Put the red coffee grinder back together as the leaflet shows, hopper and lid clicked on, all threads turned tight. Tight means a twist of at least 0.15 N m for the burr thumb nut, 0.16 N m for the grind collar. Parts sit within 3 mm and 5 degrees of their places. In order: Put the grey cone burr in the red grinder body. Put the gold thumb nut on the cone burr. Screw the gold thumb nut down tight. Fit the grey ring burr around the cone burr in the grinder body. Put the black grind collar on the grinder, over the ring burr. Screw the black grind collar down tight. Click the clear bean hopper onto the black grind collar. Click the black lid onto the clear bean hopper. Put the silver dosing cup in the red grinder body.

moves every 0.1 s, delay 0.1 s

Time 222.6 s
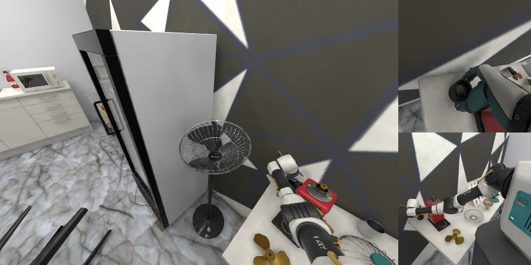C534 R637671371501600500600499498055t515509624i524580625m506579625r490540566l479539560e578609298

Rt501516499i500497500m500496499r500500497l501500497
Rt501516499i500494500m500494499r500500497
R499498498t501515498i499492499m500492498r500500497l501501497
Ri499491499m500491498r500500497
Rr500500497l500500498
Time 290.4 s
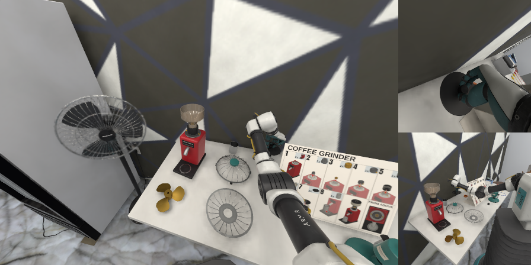C537 R604625397501600500596499529017t515531624i524563625m506563625r490541557l478541552e562596312

R465452508
R463455507
R461456507
R460458506500499500500
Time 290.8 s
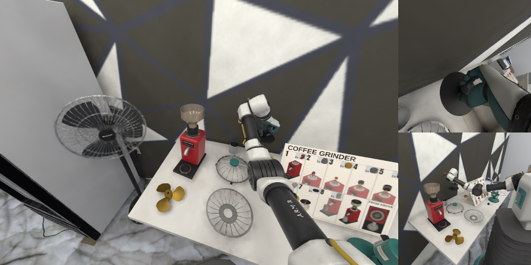C537 R590606400501600500596499529017t515531624i524563625m506563625r490542556l478542551e553587319

R458457506500497500500
R457459505500494500500
R457460504500491500500
R456462503500488500500
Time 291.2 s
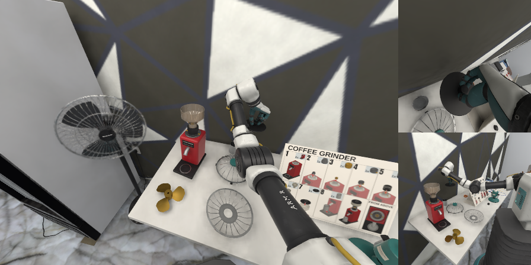C537 R572588404501600500594499534017t515531624i524563625m506563625r490542556l478542551e540575323

R455463502500485500500
R453464501500483501500
R452465501500482501500
R452467500500482500500
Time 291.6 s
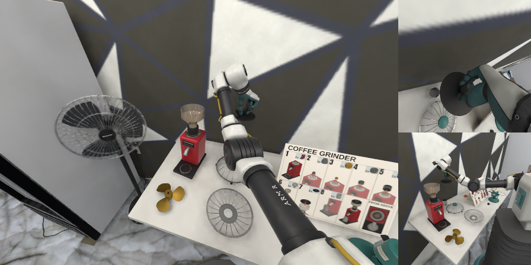C537 R556576405500600500586500550017t515531624i524563625m506563625r490542556l478542551e532569324

R452468499500481500500
R452470497500481500500
R451472496500481500500
R449474494500481500500
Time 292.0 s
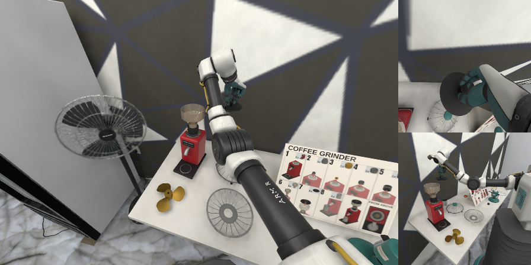C537 R538564405501600500571500571017t515531624i524563625m506563625r490542556l478542551e523562323

R447477493500481500500
R446480491501481501500
R444485490500482501500
R446493488500484500500
